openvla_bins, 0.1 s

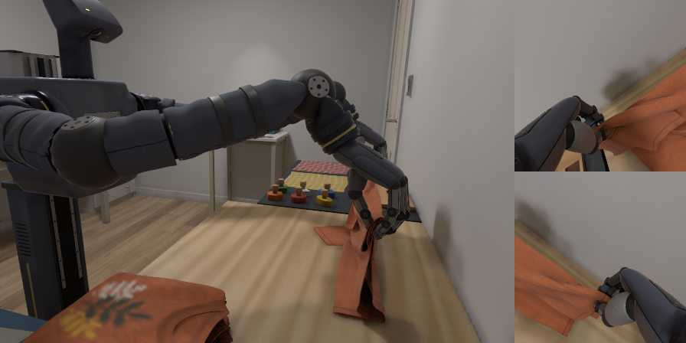R 179 83 505, -1 97 23, 96 8 -28, 0, tips 16 45 121, 20 60 125, 4 58 124, -12 54 122, -28 56 109. L 288 1 849, -1 97 23, -96 -8 28, 0, tips 17 -45 122, 22 -61 126, 4 -59 126, -13 -54 122, -28 -55 110. Base. Camera 355, 1 -97 -24

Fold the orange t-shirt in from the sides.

130 127 127 128 128 128 0 128 128 128 128 128 128 128 128 128 128 128 128 128 128 128 129 127 127 128 128 128 0 128 128 128 128 128 128 128 128 128 128 128 128 128 128 128 128 128 128
